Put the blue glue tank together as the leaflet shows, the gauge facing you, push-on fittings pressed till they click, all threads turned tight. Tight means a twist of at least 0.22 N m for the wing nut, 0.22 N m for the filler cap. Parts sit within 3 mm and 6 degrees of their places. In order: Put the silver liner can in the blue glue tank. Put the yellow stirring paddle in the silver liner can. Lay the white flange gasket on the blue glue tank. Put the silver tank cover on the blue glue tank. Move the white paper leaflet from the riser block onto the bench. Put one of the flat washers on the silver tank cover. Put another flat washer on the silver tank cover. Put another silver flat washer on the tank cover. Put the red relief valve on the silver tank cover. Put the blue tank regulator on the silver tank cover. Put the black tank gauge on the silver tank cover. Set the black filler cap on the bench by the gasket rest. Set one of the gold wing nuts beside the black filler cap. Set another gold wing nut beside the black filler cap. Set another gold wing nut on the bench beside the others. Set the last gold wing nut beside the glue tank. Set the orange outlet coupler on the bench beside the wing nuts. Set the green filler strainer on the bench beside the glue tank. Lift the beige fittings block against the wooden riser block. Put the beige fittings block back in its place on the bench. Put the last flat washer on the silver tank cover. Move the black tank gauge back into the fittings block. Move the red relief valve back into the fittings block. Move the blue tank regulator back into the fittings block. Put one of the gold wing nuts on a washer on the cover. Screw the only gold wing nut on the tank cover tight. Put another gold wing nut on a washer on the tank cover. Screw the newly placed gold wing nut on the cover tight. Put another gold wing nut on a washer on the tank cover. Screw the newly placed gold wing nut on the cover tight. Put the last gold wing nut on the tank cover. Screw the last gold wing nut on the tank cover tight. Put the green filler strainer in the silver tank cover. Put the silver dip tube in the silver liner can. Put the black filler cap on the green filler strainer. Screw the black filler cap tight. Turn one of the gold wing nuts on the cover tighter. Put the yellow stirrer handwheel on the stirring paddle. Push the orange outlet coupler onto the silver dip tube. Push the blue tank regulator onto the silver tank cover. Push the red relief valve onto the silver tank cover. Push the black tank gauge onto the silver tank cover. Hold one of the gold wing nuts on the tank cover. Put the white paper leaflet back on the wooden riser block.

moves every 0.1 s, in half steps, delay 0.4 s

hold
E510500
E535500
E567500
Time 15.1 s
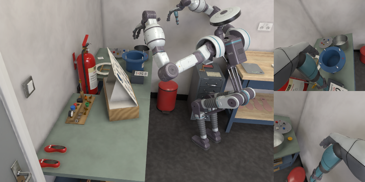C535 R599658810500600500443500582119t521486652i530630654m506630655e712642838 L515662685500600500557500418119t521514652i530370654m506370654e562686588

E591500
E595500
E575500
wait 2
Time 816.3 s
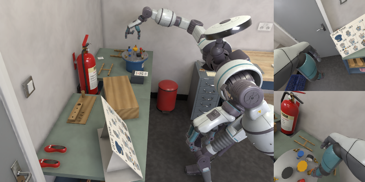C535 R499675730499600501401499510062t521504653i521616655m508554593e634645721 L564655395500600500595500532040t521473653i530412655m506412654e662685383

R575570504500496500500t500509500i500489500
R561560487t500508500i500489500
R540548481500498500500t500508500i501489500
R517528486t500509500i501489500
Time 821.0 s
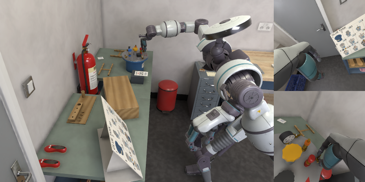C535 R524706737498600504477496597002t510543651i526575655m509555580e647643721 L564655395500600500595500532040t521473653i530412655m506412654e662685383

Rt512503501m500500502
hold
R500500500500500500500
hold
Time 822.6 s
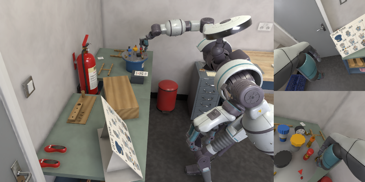C535 R524705737497600503435496576008t518538653i523578655m509554590e658639719 L564654395500600500595500532040t521473653i530412655m506412654e663685383

R500424500
R500442500t498501500
R500470500
hold
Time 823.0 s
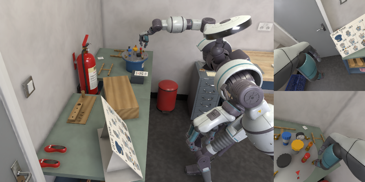C535 R523693737496600502431496573010t524536654i523579655m509554593e660639718 L564654395500600500595500532040t521473653i530412655m506412654e663685383

R500500500
Re498508501
hold
hold
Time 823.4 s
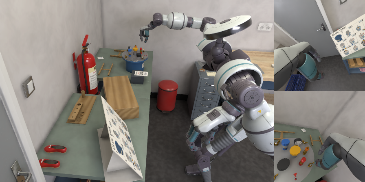C535 R524683737496600502432496573009t521537653i523579655m509554593e660639718 L564654395500600500595500532040t521473653i530412655m506412654e663685383

L489476506t500502500i500498500m500498500
L475456516t500505500i500495500m500495500
L446450534
L420462550
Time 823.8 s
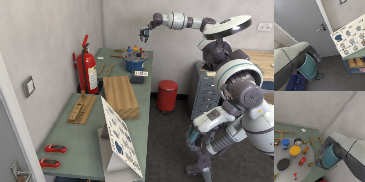C535 R524683737496600502432496573009t521537653i523579655m509554593e660640719 L564654395500600500595500532040t521473653i530412655m506412654e663685383

L405478559
L402490563
L402502563
L402506563
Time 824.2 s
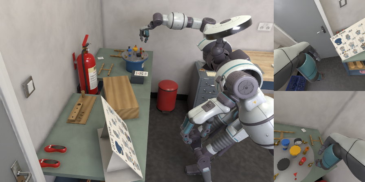C535 R524683737496600502432496573009t521537653i523579655m509554593e660640719 L557647399500600500595500532049t521477653i530407655m506407654e658676380

L400512564
L400514564
L400516564502500499500
L399518562503502496500e425408516
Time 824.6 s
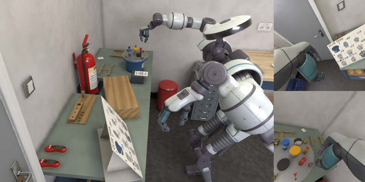C535 R524683737496600502432496573009t521537653i523579655m509554593e660640719 L537645412501600500595499532050t521477653i530407655m506407654e649655376

L399520562503504494500
L397522561505504493500
L397522561506504490500
L398526560506504485500
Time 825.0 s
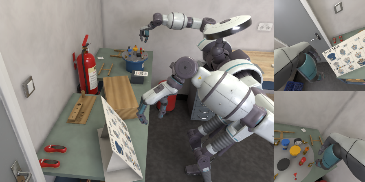C535 R524683737496600502432496573009t521537653i523579655m509554593e660640719 L517647425502600500595498532050t521477653i530407655m506407654e637634377

L398526560506504483500e387438555
L398528560506506483500e383452562
L398532560505506484500e385464565
L400536559504504486500
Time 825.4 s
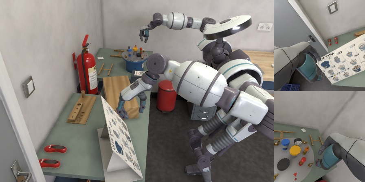C535 R524683737496600502432496573009t521537653i523579655m509554593e660640719 L497652438510599503595489529050t521477653i530407655m506407654e618616384

L405542556503504489500
L414552552504502491500
L438556536503502494500
L463554520
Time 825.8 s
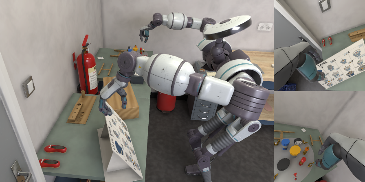C535 R524683737496600502432496573009t521537653i523579655m509554593e660640719 L477657450524597506594476525050t521477653i530407655m506407654e594604396

L485534506
hold
hold
hold
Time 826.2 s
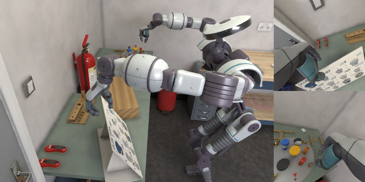C535 R524683737496600502432496573009t521537653i523579655m509554593e660640719 L462666460530595507592469523050t521477653i530407655m506407654e575603409

hold
hold
L509518500
L519536501
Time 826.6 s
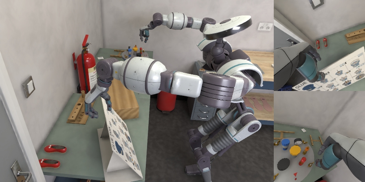C535 R524683737496600502432496573009t521537653i523579655m509554593e660640719 L461670460530595507592469523050t521477653i530407655m506407654e573604410

L523548504499498498500e507520484
L518546504
L514546504
L514546504
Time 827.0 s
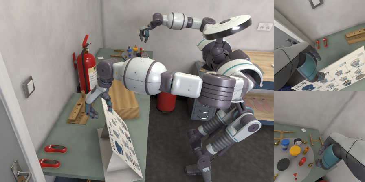C535 R524683737496600502432496573009t521537653i523579655m509554593e660640719 L461673461530595507592469523050t521477653i530407655m506407654e573604410

L515544503
L515544503
L515542503
L514540504
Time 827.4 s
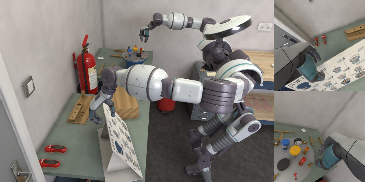C535 R524683737496600502432496573009t521537653i523579655m509554593e660640719 L465682461530595507592469524050t521477653i530407655m506407654e574608407

L506524503
hold
L500500500
Lt500497500i500502500m500502500
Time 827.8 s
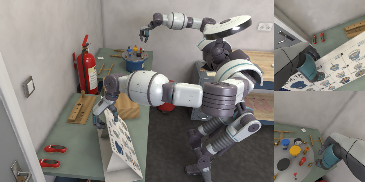C535 R524683737496600502432496573009t521537653i523579655m509554593e660640719 L468690462530595507592469524050t521477653i530407655m506407654e575610406

Lt500493500i500505500m500505500
hold
Li500505500m500505500
Lt500496500i500505500m500505500
Lt500496500i500505500m500505500
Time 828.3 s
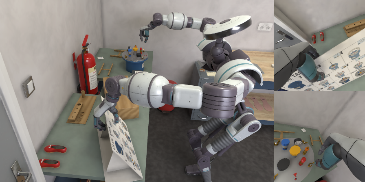C535 R524683737496600502432496573009t521537653i523579655m509554593e660640719 L469693462530595507592469524049t521477653i530407655m506407654e575611405

Lt500496500i500505500m500505500
Lt500496500i500505500m500505500
Lt500496500i500505500m500505500
Lt500496500i500505500m500505500
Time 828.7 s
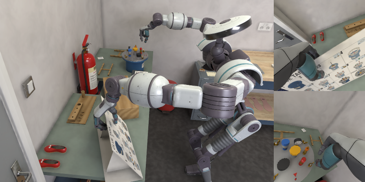C535 R524683737496600502432496573009t521537653i523579655m509554593e660640719 L469693462530595507592469524038t521471653i530412655m506413654e575611405

Lt500496500i500505500m500505500
Lt500495500i500505500m500505500
Lt500495500i500505500m500505500
Lt500495500i500505500m500505500
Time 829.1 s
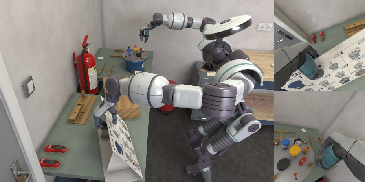C535 R524683737496600502432496573009t521537653i523579655m509554593e660640719 L469693462530595507592469524026t521466653i530420655m506420654e575611405

Lt500495500i500505500m500505500
Lt500495500i500505500m500505500
Lt500495500i500506500m500505500
Lt500500499i500506500m500505500
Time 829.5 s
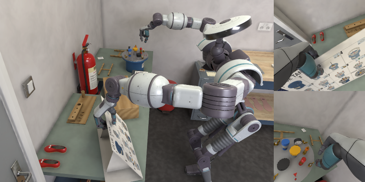C535 R524683737496600502432496573009t521537653i523579655m509554593e660640719 L469693462530595507592469524014t522460653i530426655m506426654e575611405

Lt500497499i500502499m500500499
Lt501491497i500504498m500501499
Lt502483495i500507496m500503498
Lt502481493i500510495m500505497
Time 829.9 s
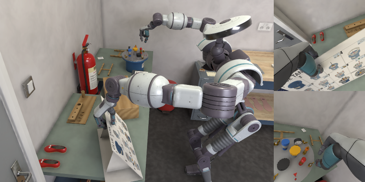C535 R524683737496600502432496573009t521537653i523579655m509554593e660640719 L469693462530595507592469524004t522456654i530431655m506432655e575611405

hold
L501500502501500502500t501483494i499512495m500506497
L506494503500500504500
L517488506499500510500
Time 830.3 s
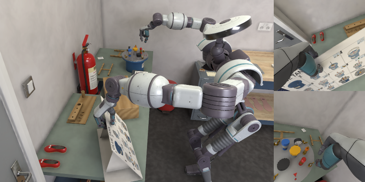C535 R524683737496600502432496573009t521537653i523579655m509554593e660640719 L469693462530595507592469524000t522453653i530434654m506433654e575611405

L530482509497500515500
L542478511496500518500
L550476512495500521500e552500467
L552476512495500523500e556506465
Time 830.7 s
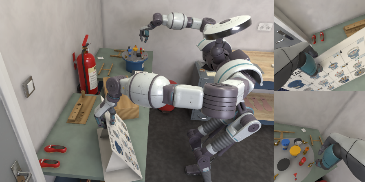C535 R523683737496600502432496573009t521537653i523579655m509554593e660640719 L469693463529596507593471524000t521452652i530434654m505433654e576611405

L555476513493500524500e556510465
L556478515493500524500e553508468
L552480515495500523500
L544482514497500520500
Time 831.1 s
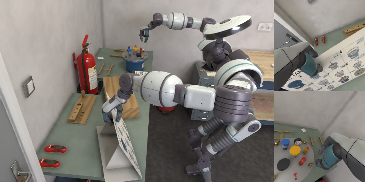C535 R524683737496600502432496573009t521537653i523579655m509554593e660640719 L478689465515599504596484524000t521452652i530434654m505433654e584610399

L527468508499500510500
L510450501
L500434500
L500430500
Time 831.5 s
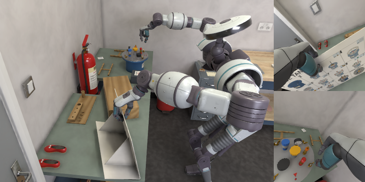C535 R524683737496600502432496573009t521537653i523579655m509554593e660640719 L488685467498600500597502525000t521452652i530434654m505433654e595612393

L501426502m501507496
L502428499e509482504
L500428500
L499432498
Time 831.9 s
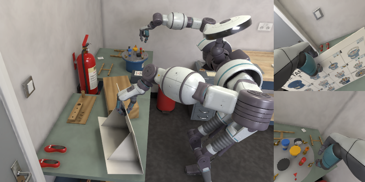C535 R524683737496600502432496573009t521537653i523579655m509554593e660640719 L490675468495600499597505525000t521452652i530434654m505433654e600610391

L500432500
L500442500
L501464502
L500486500
